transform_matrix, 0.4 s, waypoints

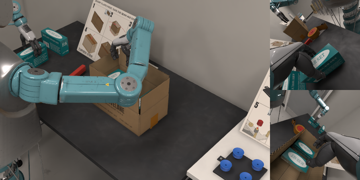R 513 -281 1027, 1 0 -100, 19 98 1, 57, tips 15 11 124, 21 82 125, 4 83 126. L 518 274 868, 0 0 -100, 11 99 0, 74, tips 15 -2 125, 21 -91 126, 4 -91 125. Base. Camera -600 -1061 1984, 65 42 -64, 54 -84 0
right matrix: -0.982 0.186 0.009 0.513 0.186 0.982 0.005 -0.281 -0.008 0.006 -1.000 1.027; gripper: 0.057; thumb: 0.015 0.011 0.124; index: 0.021 0.082 0.125; middle: 0.004 0.083 0.126
left matrix: -0.994 0.108 -0.002 0.518 0.108 0.994 0.002 0.274 0.002 0.001 -1.000 0.868; gripper: 0.074; thumb: 0.015 -0.002 0.125; index: 0.021 -0.091 0.126; middle: 0.004 -0.091 0.125
base: 0.000 0.000 0.000

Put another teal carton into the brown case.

right matrix: -0.985 0.173 -0.001 0.513 0.173 0.985 0.003 -0.281 0.001 0.003 -1.000 1.027
left matrix: -0.996 0.091 -0.001 0.518 0.091 0.996 0.004 0.274 0.001 0.004 -1.000 0.868; gripper: 0.046; thumb: 0.015 -0.016 0.125; index: 0.021 -0.075 0.126; middle: 0.004 -0.074 0.125
